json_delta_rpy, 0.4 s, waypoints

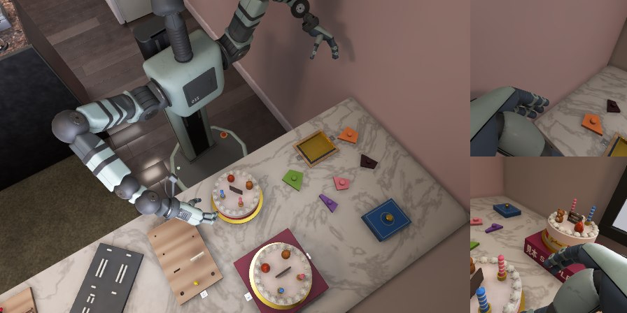R 499 -265 202, -9 59 -80, 99 15 1, 61, tips 13 3 104, 20 76 106, 5 77 105, -8 34 55. L 336 448 265, 59 -48 -66, -52 -84 15, 81, tips 13 10 103, 18 -89 104, 3 -89 105, -11 -90 102. Base. Camera 799 -333 1133, -37 25 -90, 64 77 -5

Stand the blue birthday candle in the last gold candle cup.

{"right": {"position": {"x": 1.3, "y": -4.1, "z": -0.2}, "rotation": {"roll": -0.9, "pitch": 0.6, "yaw": 2.7}, "thumb": {"thumb_x": 0.1, "thumb_y": -0.5, "thumb_z": 0.0}, "index": {"index_x": 0.0, "index_y": 0.5, "index_z": -0.1}, "middle": {"middle_x": 0.0, "middle_y": 0.4, "middle_z": 0.0}, "ring": {"ring_x": 0.0, "ring_y": 0.2, "ring_z": -0.4}}, "left": {"position": {"x": -0.5, "y": 0.4, "z": 0.0}}, "base": {"forward": -0.1, "left": -0.1, "turn_left": 0.0}}
